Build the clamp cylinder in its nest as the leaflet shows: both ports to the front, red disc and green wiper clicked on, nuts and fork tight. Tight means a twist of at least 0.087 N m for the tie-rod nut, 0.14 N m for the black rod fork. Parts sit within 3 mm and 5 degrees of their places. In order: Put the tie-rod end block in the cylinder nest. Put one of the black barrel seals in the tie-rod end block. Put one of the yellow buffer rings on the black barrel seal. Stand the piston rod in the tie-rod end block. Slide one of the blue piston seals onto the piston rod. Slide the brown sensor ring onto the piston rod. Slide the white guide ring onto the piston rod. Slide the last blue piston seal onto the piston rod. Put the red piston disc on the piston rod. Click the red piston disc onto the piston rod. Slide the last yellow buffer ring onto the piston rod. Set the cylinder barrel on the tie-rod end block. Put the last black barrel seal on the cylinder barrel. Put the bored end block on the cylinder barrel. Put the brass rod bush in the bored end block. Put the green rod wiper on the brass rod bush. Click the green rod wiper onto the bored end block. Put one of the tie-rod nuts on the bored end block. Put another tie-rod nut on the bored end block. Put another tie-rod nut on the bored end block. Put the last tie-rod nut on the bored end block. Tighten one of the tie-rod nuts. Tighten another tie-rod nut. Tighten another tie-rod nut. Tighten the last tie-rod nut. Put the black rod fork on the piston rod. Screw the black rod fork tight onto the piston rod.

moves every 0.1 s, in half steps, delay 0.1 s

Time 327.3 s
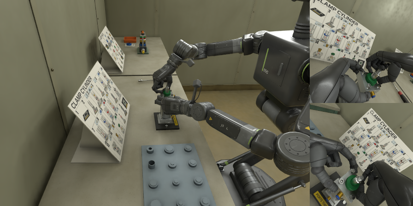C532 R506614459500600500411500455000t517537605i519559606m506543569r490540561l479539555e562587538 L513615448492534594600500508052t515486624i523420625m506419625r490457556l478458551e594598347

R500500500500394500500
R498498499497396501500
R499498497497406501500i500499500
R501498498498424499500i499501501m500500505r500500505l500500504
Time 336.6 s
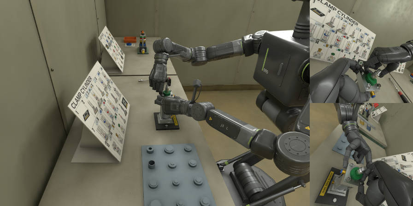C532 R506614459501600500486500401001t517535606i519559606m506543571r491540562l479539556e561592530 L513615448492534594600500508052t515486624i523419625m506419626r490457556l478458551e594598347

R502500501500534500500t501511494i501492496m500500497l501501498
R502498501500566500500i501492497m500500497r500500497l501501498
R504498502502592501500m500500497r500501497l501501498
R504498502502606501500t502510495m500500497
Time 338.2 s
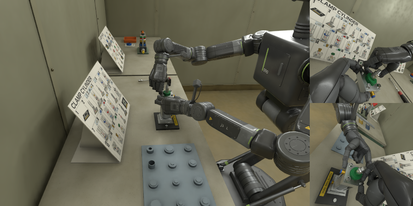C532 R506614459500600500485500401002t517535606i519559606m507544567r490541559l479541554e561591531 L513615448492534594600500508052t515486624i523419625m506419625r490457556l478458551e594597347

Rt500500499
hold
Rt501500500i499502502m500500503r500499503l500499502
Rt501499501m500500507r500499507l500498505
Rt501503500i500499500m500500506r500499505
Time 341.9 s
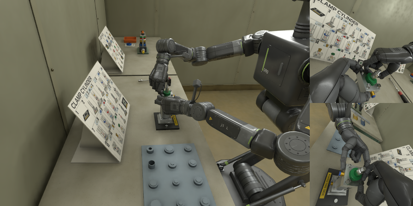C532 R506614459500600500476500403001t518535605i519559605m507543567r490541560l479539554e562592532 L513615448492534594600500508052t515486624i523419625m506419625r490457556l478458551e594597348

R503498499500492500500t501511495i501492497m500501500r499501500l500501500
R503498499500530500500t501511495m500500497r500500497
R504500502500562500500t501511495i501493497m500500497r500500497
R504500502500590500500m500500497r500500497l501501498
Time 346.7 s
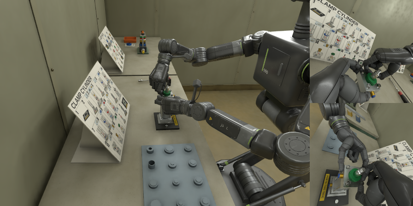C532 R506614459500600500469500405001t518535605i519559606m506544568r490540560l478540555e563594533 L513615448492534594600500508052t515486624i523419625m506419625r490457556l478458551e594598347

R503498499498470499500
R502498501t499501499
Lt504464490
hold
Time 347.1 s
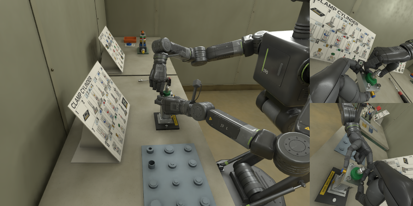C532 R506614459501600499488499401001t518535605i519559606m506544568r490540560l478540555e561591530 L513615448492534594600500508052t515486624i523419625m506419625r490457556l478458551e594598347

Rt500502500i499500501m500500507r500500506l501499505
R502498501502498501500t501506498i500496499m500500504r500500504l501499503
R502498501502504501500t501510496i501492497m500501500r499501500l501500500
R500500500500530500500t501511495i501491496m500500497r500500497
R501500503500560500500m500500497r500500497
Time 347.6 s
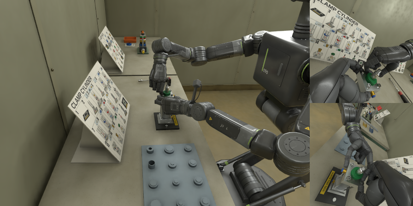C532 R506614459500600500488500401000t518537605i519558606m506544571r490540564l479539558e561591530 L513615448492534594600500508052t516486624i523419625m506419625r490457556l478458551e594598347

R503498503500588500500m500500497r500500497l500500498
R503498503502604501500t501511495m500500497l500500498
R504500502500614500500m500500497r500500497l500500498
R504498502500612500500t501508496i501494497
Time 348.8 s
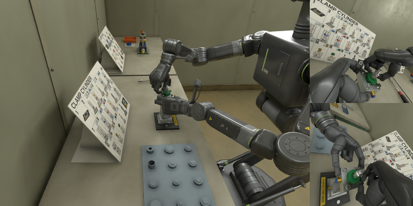C532 R506614459500600501451501413002t517535606i518559606m506544567r490540560l478540555e563594535 L513615448492534594600500508052t516486624i523419625m506419625r490457556l478458551e594598347

R503498499498446499500t501506498i500497500m500500505r500500504l501499503
Rt501510496i501493498m500500501r500501500l501500500
R502500501500520500500t501512495i501491496m500500497r500500497
R502500501502554501500
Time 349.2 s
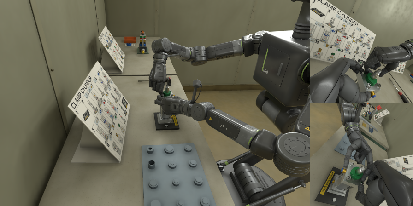C532 R506614459501600500489500401000t517537605i519558606m507544572r490540564l479539558e561591530 L513615448492534594600500508052t516486624i523419625m507419625r490457556l478458551e594598347

R504500502502584501500m500500497r500500497l500500498e519530526 Lt502464490
R504500502500602500500t502511495i501493497m500500497l500500498e521540511
R504500502499614502500m500500497r499500497l500501498
R504498502499616502500t502509496i501494498m500500498l500500498
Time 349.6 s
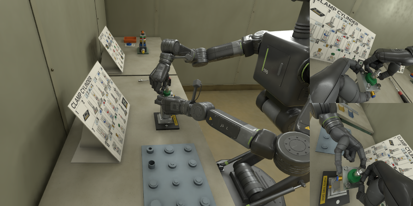C532 R506614459501600500442501419000t516538605i519557606m507544567r491541560l479540555e564596534 L513615448492534594600500508052t515486624i523419625m506419625r490457556l478458551e594598347

R502498501499586502500t501504498i501497499m500500501r500500499l501500500
Rt500499500i500500499r501500501l500499501
R500500500503474499500t500499500i500501499
R500500500503420499500t500499500l500500501
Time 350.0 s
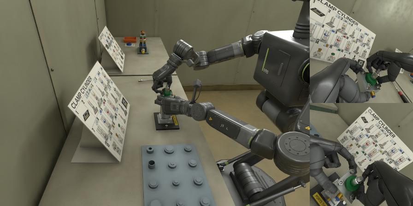C532 R506614459500600499407499463000t516537606i519557606m507543567r490540559l479540554e565599531 L513615448492534594600500508052t515486624i523419625m506419625r490457556l478458551e594598348

R497500501500392500500i500501500
R497498501500386500500
R498498499499396502500
R501498498497410501500t500500501i499502502m500500506r499500505l500500504
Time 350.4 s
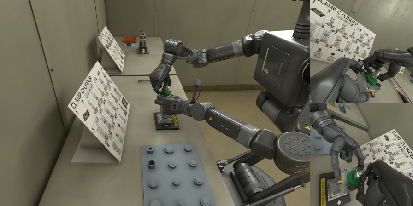C532 R506614459501600501447501415001t517535606i519559606m507543567r491540560l479539555e564595534 L513615448492534594600500508052t515486624i523419625m506419625r490457556l478458551e594598348

R503498499498442499500t501505498i500498500
R503500499498472499500t502509496i501494498m500500502r499501502l500500501
R502500501500512500500t502511494i502491495m500500497r500500497l501501498
R504500502500546500500i501493497r500500497
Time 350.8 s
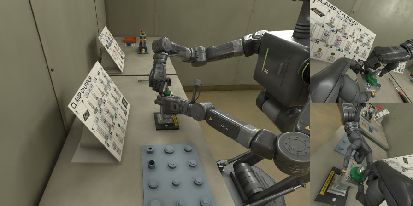C532 R506614459500600500489500401000t517536605i519558606m507543572r490540564l478539558e561592529 L513615448492534594600500508052t515486624i523419625m506419625r490457556l478458551e594598347

R504498502500578500500t501510495m500500497r500500497l501501498
R504498502500600500500m500500497r500500497l500500498
R504498502502612501500i501493497m500500497l500500498
R504500502502618501500r500500498
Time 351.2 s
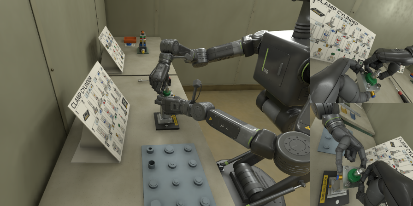C532 R506614459501600500445500416000t517538605i519557606m507543568r490541560l479540555e564595534 L513615448492534594600500508052t515486624i523419625m506419625r490457556l478458551e594597347

R503498499500592500500t501504498i501496498m500500499r500501500
R500498500499548502500t500499500i500500499m500500502r500500501l500500501
R500498500502486501500t500499500i500501500
R500500500503430499500t501499500i500502500
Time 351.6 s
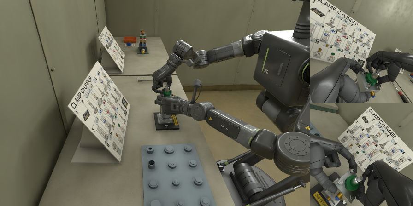C532 R506614459500600499407500463000t517537605i519557606m507543566r490541559l479540554e564597532 L513615448492534594600500508052t515486624i523419625m506419625r490457556l478458551e594598347

R498498499500398500500
R498498499498388499500
R500498500497392501500
R500498500497408501500t499501499
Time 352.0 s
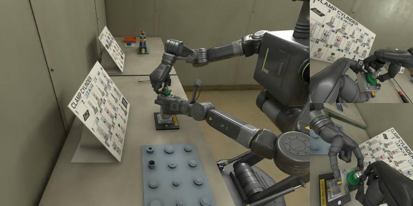C532 R506614459501600501444501417001t518535605i519559606m507543568r490540560l478540554e564595534 L513615448492534594600500508052t515486624i523419625m506419625r490457556l478458551e594598347

R501498498497434501500t499500501i499498502m499500506r500500506l501499505
R501498498500466500500i500498502
R502498501500502500500t500500501i499502502
R503500503500540500500t501505498i500499499m500501501r500500501
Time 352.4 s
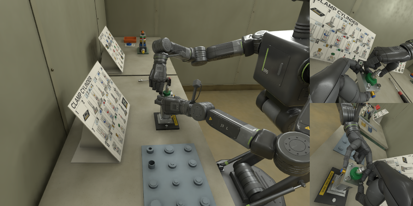C532 R506614459500600500488500401001t517534606i518558607m506543572r490540564l479539558e561591530 L513615448492534594600500508052t515486624i523419625m506419625r490457556l478458551e594598347

R503502503500572500500t501509496i501495497m500500497r500500497l500500498
R503502503503596499500t502512494i502491495
R504500502503610499500m500500497l501500497
R504500500500618500500m500500497r500500497l501500497
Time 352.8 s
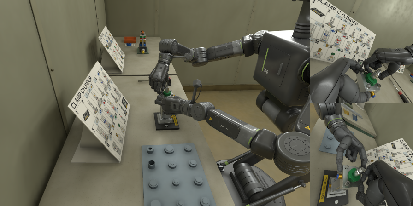C532 R506614459501600500448501414000t517537605i519557606m506543571r490540563l479539558e564594535 L513615448492534594600500508052t515486624i523419625m506419625r490457556l478458551e594597347

R504498500499600502500t501506498i501496499m500500499r500500499l500500499
R503498499499558502500t499500500i500499500m500500501r500500501l499500501
R501498498502502501500t500499500i500501500l500500502
R501500498502442501500t500498500
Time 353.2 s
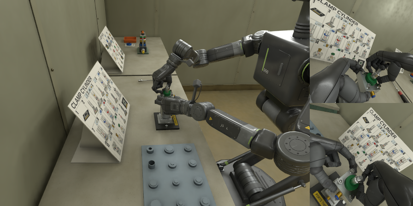C532 R506614460500600499407500462000t517537606i520557606m506543569r491540562l479539556e564596533 L513615448492534594600500508052t515486624i523419625m506419625r490457556l478458551e594597347

R500500500500402500500
R499500502498388499500
R498498499498392499500i499501500
R499498497497406501500
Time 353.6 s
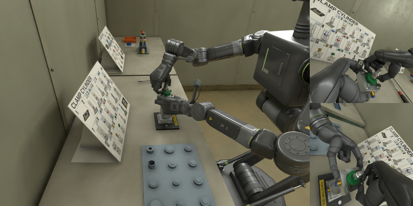C532 R506614459501600501441501419001t517535605i519559606m506543571r491540563l479539557e564594535 L513615448492534594600500508052t515486624i523419625m506419625r490457556l478458551e594597347

R502498496497428501500t500503500i499499501m500500503r499500503l500500502
R503498499499460502500t501507497i501495499m500500501r499500500l500501500
R502498501500494500500t502512495i502491497m500500497r500500497l500500498
R502500501500532500500t501510495m500500497r500500497
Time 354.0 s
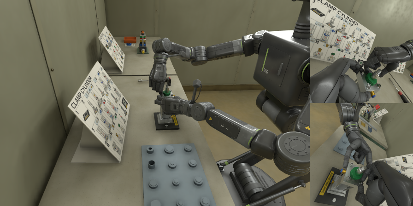C532 R506614459500600500488500401000t517536606i519558606m506543572r490540565l479539559e561591530 L513615448492534594600500508052t515486624i523419625m506419625r490457556l478458551e594598347

R504500502500566500500t501507497i500495498m500500497r500500497l501500498
R504500502502592501500t501508497i500495498m500500497r500500497l501501498e520538519
R504500502502608501500t502509496i501493497l501501498
R504500502500616500500t502510495i502492496m500500497r500501497l500500498e509532484
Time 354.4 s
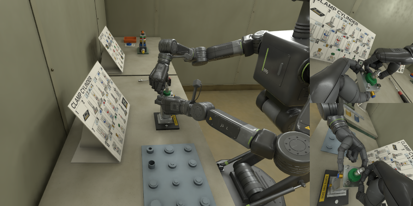C532 R506614459500600500452500413000t517537605i519557606m506543568r490540561l479540555e564594534 L513615448492534594600500508052t515486624i523419625m506419625r490457556l478458551e594598347

R504500502500608500500t501507497i500495498m500500499r500500499l500500499
R503500499500568500500t500501499i499499499m500500501r500500501l500500501
R501500498502514501500t500499500i499501500
R500500500502452501500t500498500i500502500
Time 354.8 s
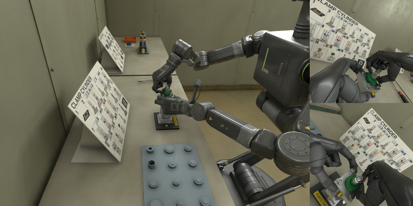C532 R506614459501600499408500462000t517537606i519557606m506543566r490540559l479540554e564599531 L513615448492534594600500508052t515486624i523419625m506419625r490457556l478458551e594598347

R500500500500408500500
R499500502500388500500
R498498499499388502500
R498498499497402501500
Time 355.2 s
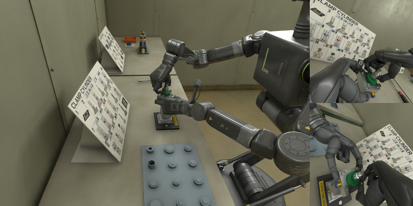C532 R506614459501600501438501422001t517535605i519559606m506543567r490540560l479540555e564597534 L513615448492534594600500508052t515486624i523419625m506419625r490457556l478458551e594598347

R501498498498422499500
R503498499498454499500
hold
hold
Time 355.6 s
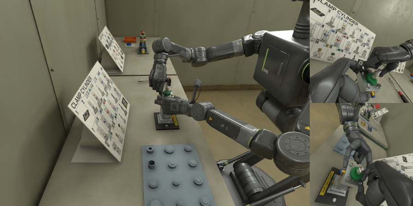C532 R506614459501600500488500401002t517535606i519559606m506543567r490540560l479540555e561592529 L513615448492534594600500508052t515486624i523419625m506419625r490457556l478458551e594598347

Ri499502502m500500503r500500502l500499502
Rt501500501m500500507r500500506l500499505
R502500501500504500500t501505499i500497500m500500505r500500504l500499504
R502500501502526501500t501509496i501493497m500501500r500501500l501500500
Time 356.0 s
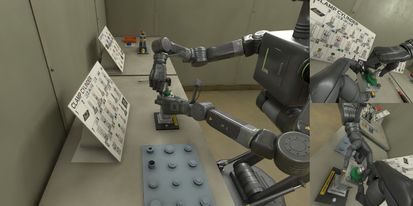C532 R506614459501600500489500401002t517534606i518560607m506543572r490540564l478539558e561592529 L513615448492534594600500508052t515486624i523419625m506419625r490457556l478458551e594598347

R501500503502556501500t502512494i502490495m500500497r500500497
R503500503500586500500m500500497
R504500502500604500500m500500497r500500497l501500498
R504500502500612500500m500500497l500500498
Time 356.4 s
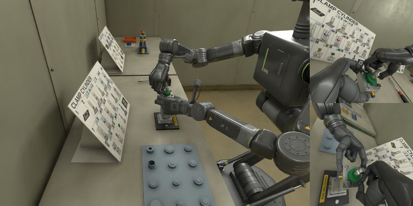C532 R506614459501600500448500415000t518538605i519557606m506543570r490540562l479539557e563595533 L513615448492534594600500508052t515486624i523419625m506419625r490457556l478458551e594598347

R504500500500614500500t501508497i501494497
R503498499501578503500t500503499i500497499m500500501r500500501l500500501
R501498498502532501500t500499500i500501500m500500502
R500500500503468499500t500499500
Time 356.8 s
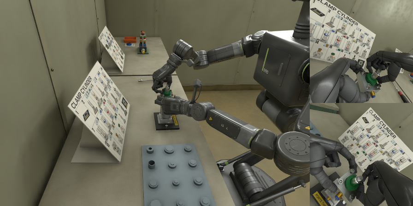C532 R506614459500600499407500463000t517537605i519557606m506543568r491540561l479539556e564598532 L513615448492534594600500508052t515486624i523419625m506419625r490457556l478458551e594597347

R500500500501416498500t501499500i500501500
R498500499500390500500i500501500
R498500499500386500500
R500500500498398499500
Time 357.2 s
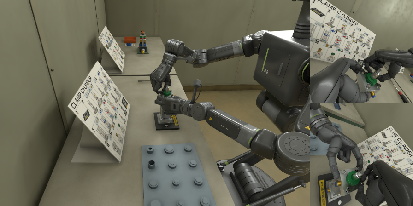C532 R506614459501600501441501419001t518535606i519559606m506543569r491540562l479539556e564596534 L513615448492534594600500508052t515486624i523419625m506419625r490457556l478458551e594598347

R501498498497414501500i499502502m500500505r499500504l500500503
R501498498497444501500t500505499i500497500m500500504r499500503l500500502
Rt501510496i501493497m500501500r500501500l500500499
R504500502501516498500t501512494i502491495m500500497r500500497
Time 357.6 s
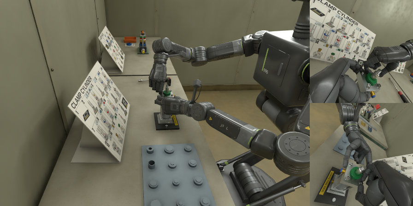C532 R505614459500600500488500401000t518536606i518559606m506543573r490540565l479539559e561592530 L513615448492534594600500508052t515486624i523419625m507419625r490457556l478458551e594598347

R504500502501550498500i502492496r500500497
R504500502500580500500t501510495m500500497r500500497l501501498
R504500502502600501500m500500497r500500497l501501498
R504500500502614501500m500500497l501501498
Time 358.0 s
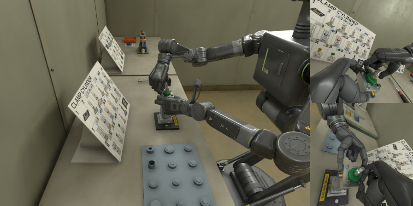C532 R506614459501600500452500412000t517538604i520558606m506543569r490541561l479540555e563594533 L513615448492534594600500508052t515486624i523419625m506419625r490457556l478458551e594598347

R504500500500618500500t502508497m500500497r500500498l500500498
R503498499499590502500t501503499i500497499m500500499r500501500l500500499
Rt500499500i500500499m500500502r500500501l500500501
R501500498502480501500i500501500
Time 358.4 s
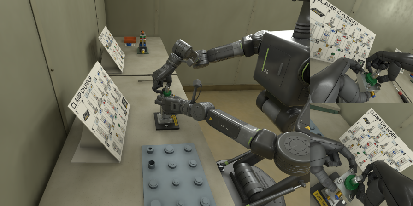C532 R506614460500600499407500462000t517538605i520558606m506543566r490541559l479540553e564597533 L513615448492534594600500508052t515486624i523419625m506419625r490457556l478458551e594598347

R501500498502426501500t500499500i500502500
R498498499500396500500i500501500
R498500499498386499500t501500500
R499500497498396499500
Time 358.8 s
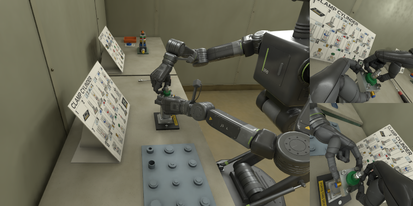C532 R506614459500600501438501422001t517536605i520559606m506543568r490541560l479540555e564595535 L513615448492534594600500508052t515486624i523419625m506419625r490457556l478458551e594598347

R501498498498410499500i499501501m500500503r500500503l500499503
R501498498500438500500t500500501i498500502m500500506r500500506l500499505
R503498499500468500500t500504499i499498500m500500504r500500504l500499504
R502498501500508500500t501509497i500494498m500500499r500500499l501500499
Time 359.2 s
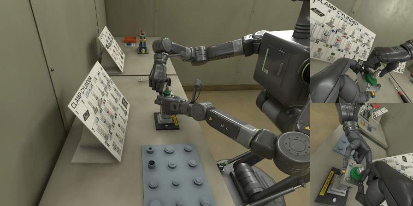C532 R506614459500600500488500401001t517535606i519559607m506543572r490540564l478539558e561591530 L513615448492534594600500508052t515486624i523419625m506419625r490457556l478458551e594598347

R503500503500544500500t501512494i501492496
R504500502500574500500m500500497
R504500502500598500500i502492496m500500497r500500497l501500498
R504500502502610501500t502509496m500500497l500500498
